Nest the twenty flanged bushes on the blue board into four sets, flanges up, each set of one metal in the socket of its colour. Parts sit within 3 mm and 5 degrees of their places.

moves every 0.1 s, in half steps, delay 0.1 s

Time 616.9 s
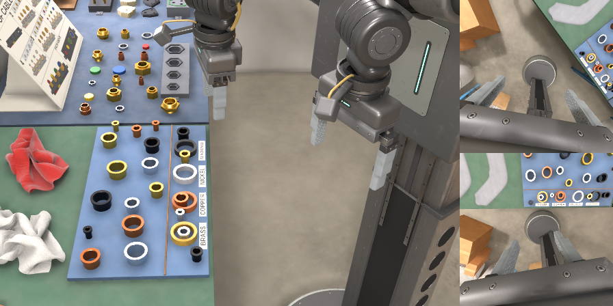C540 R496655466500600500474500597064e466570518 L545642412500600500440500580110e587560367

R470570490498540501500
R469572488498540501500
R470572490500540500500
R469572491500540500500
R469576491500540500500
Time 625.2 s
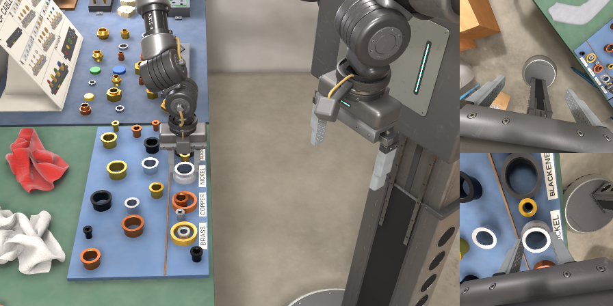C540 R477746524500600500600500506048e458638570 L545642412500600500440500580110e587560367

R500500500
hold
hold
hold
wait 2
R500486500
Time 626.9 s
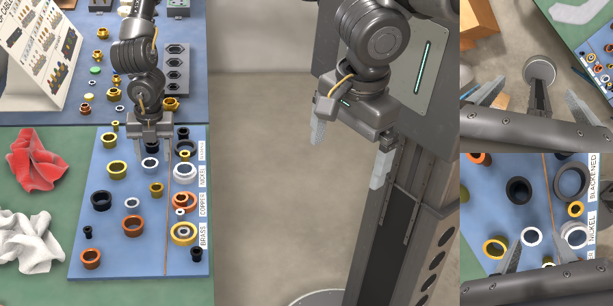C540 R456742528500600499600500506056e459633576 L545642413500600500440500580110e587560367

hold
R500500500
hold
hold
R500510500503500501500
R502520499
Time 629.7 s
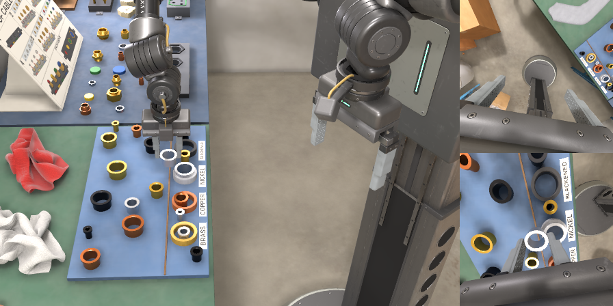C540 R469737525499600506600501506041e457631571 L545642412500600500440500580110e587560367

R545508489504500500500
R528510492
R514508496502500499500
hold
hold
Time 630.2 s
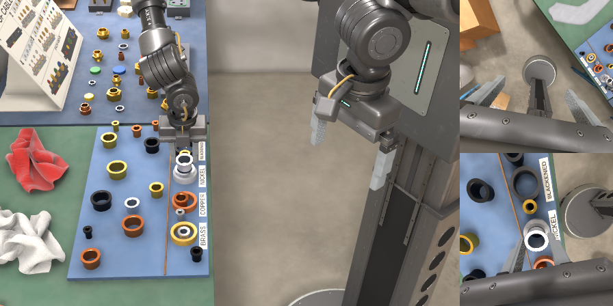C540 R477738524500600509600500506041e455635563 L545642412500600500440500580110e587560367

hold
R500500500
R500504500
R500508500
R499508498
R501506497496500500500
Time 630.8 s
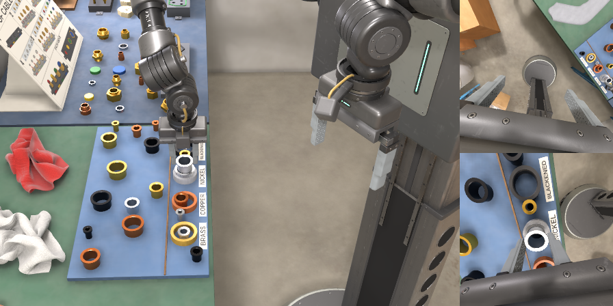C540 R477739524500600509600500506041e455636563 L545642412500600500440500580110e587560367

R500506500491500501500
R502508503487500501500
R502510503487500501500
R500510504491500501500
R499510503
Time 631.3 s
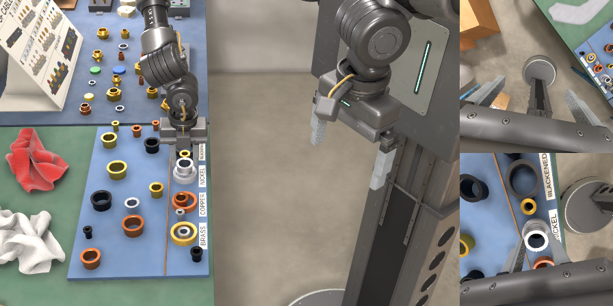C540 R477742524499600501600501506041e457637569 L545642413500600500440500580110e587560367

R500512500
R502512499
R502510499
R500506500
R501504502500500500510
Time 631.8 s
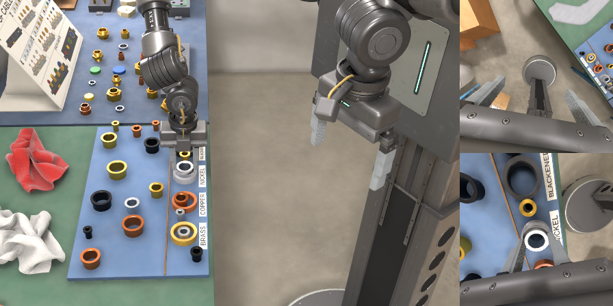C540 R477745524499600500600501505041e458638570 L545642412500600500440500580110e587560367

R500502500500500500508
hold
hold
hold
hold
hold
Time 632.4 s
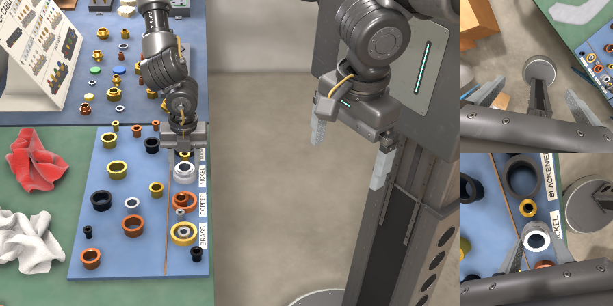C540 R477745524499600500600501505049e458639570 L545642412500600500440500580110e587560367

hold
R500486500
R500474500
R493472492
R484480482
R463488462e483486464
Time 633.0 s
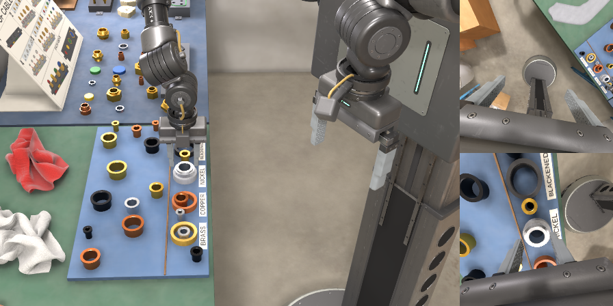C540 R477741524499600500600501506049e458637571 L545642412500600500440500580110e587560367

R447494448e479488450
R436498436e478492441
R434502433e480496440
R434504433
R435506434
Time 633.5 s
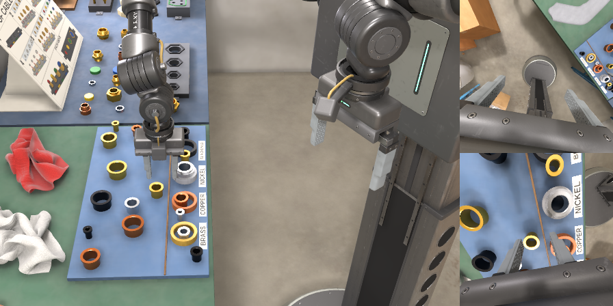C540 R463740509500600500600500506049e454634559 L545642412500600500440500580110e587560367

R435506434
R440506438
R455506452
R470506469
R487504487
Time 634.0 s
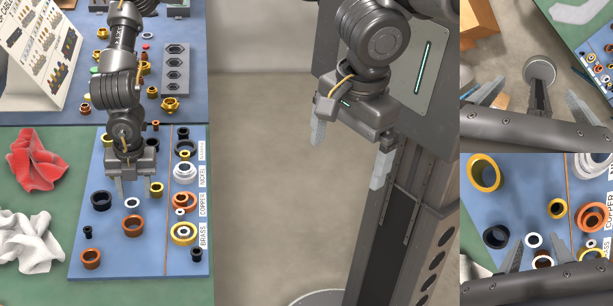C540 R450742495500600500600500506049e451635544 L545642412500600500440500580110e587560367

R495500496
hold
hold
hold
R501510502499500498500
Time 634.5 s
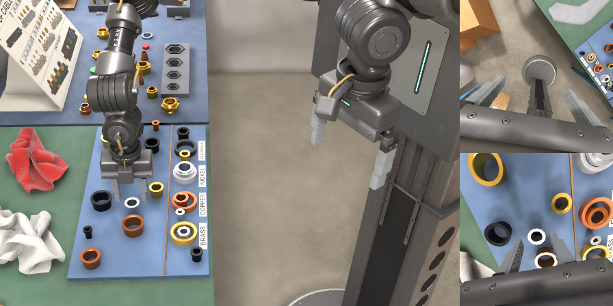C540 R448742493499600500600501506049e451636542 L545642413500600500440500580110e587560367

R501520502
R502522503
R501516502
R500508500
hold
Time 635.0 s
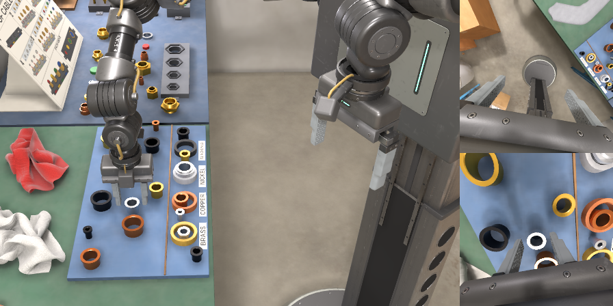C540 R448746494500600500600500506049e452638542 L545642412500600500440500580110e587560367

hold
R500500500500500500474
hold
hold
hold
hold
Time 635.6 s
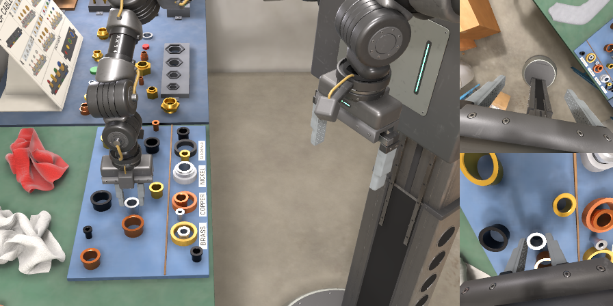C540 R448746494500600500600500506033e452638542 L545642412500600500440500580110e587560367

hold
R502496499
R502484499
R501468502
R508456509
R519452519
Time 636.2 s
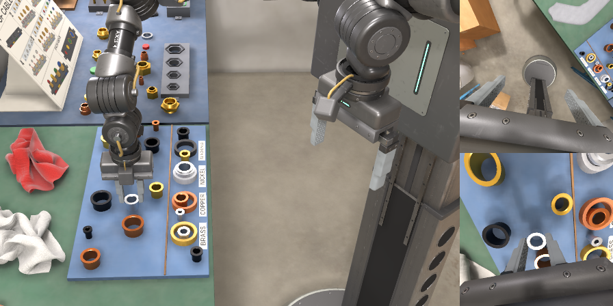C540 R448742494500600500600500506033e451637542 L545642412500600500440500580110e587560367

R536460537503500501500
R553470552505500501500e503478540
R563482562507500500500e505484544
R566490563506500499500e507490543
R566498567506500499500
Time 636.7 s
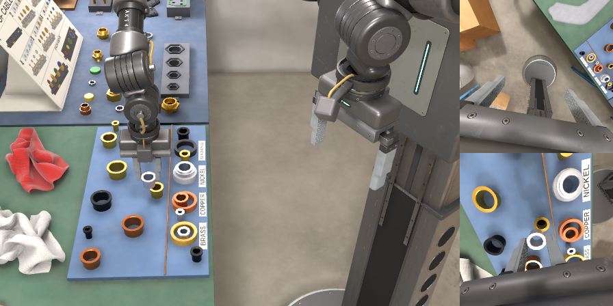C540 R459734505499600503600501506033e452631552 L545642412500600500440500580110e587560367

R565504566506500499500
R565508566506500499500
R562510561506500499500
R547512547504500500500
R529512529503500501500
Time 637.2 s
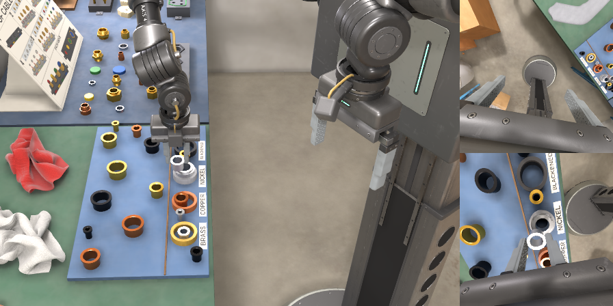C540 R474736521500600508600500506033e454633562 L545642413500600500440500580110e587560367

R513508513
hold
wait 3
R502500499
R501504502
R501506502
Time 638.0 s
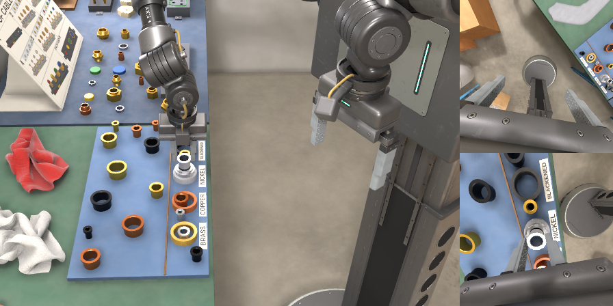C540 R477737524499600508600500506033e455634564 L545642412500600500440500580110e587560367

R500506500
R501506497497500499500
R502508499490500499500
R501508502488500500500
R500510504488500500500
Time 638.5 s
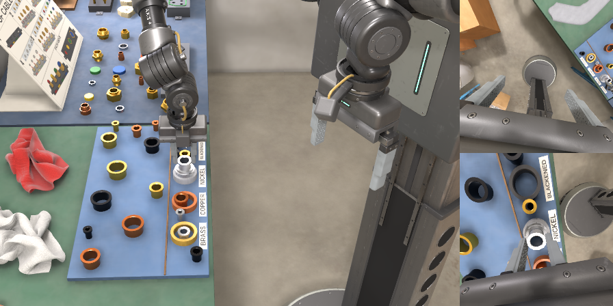C540 R477739524500600506600500506033e456635566 L545642412500600500440500580110e587560367

R499510503491500501500
R501510502
R500510500
R500512500
R500510500
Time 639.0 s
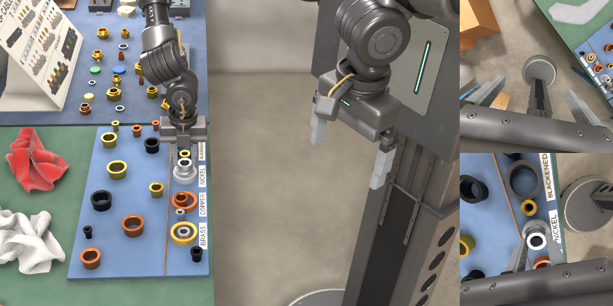C540 R477741524500600500600500506033e458637572 L545642413500600500440500580110e587560367

R502506499
R502504499500500500510
R500502500500500500509
hold
hold
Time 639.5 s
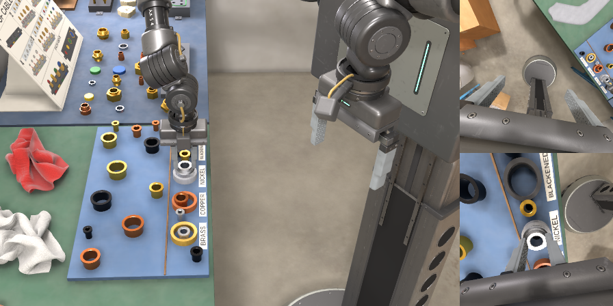C540 R477744524500600500600500506033e458638571 L545642413500600500440500580110e587560367

hold
hold
R500488500
R502476499
R501474490
R501480478
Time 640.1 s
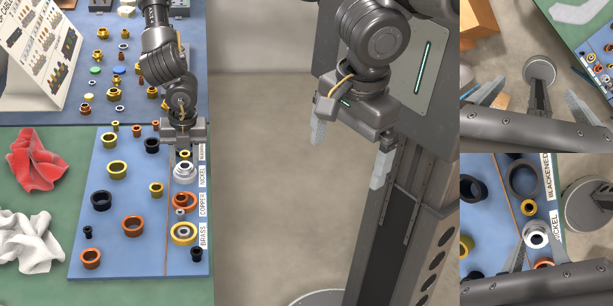C540 R477742524500600500600500506042e458637572 L545642412500600500440500580110e587560367

R501488455e479496450
R502494433e472500423
R501498413
R502502398
R503504389
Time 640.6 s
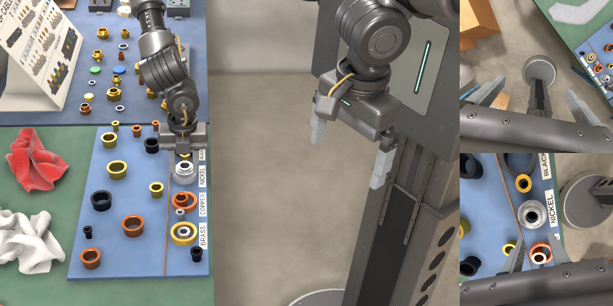C540 R477739512500600500600500506042e454636558 L545642413500600500440500580110e587560367

R504506390
R505508392
R504510395
R503510405e505504404
R502508422e508502420
